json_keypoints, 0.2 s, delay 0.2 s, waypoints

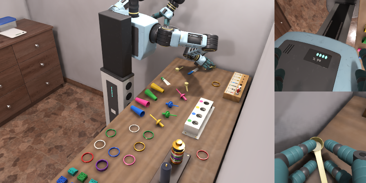R 542 -348 809, 61 -59 -53, -70 -72 0, 11, tips 19 -13 131, 19 14 131, -19 14 131, -19 -14 131. L 196 -74 1138, -49 34 -80, -6 -93 -36, 112, tips 19 66 131, 19 -66 131, -19 -66 131, -19 66 131. Base. Camera -953 -949 1665, 60 54 -59, 67 -74 0
{"right": {"points": [468.8, -277.0, 872.0, 552.6, -337.1, 808.7, 531.1, -359.1, 808.7], "thumb": [18.6, -13.2, 131.3], "index": [18.6, 13.7, 131.1], "middle": [-18.6, 13.8, 131.2], "ring": [-18.6, -13.5, 131.2]}, "left": {"points": [254.6, -114.9, 1234.4, 191.8, -134.9, 1114.4, 200.1, -12.3, 1162.0], "thumb": [18.6, 66.1, 131.0], "index": [18.6, -66.1, 131.0], "middle": [-18.6, -66.1, 131.0], "ring": [-18.6, 66.1, 131.0]}, "base": [0.0, 0.0, 0.000]}

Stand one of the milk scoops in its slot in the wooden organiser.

{"right": {"points": [469.5, -276.9, 872.6, 548.9, -341.0, 808.8, 534.9, -355.2, 808.7], "thumb": [18.6, -7.3, 129.3], "index": [18.6, 4.6, 128.2], "middle": [-18.6, 4.3, 128.2], "ring": [-18.6, -4.2, 128.2]}, "left": {"points": [254.4, -114.6, 1235.0, 192.5, -135.7, 1114.8, 200.0, -12.8, 1161.4]}, "base": [0.0, -0.1, 0.000]}
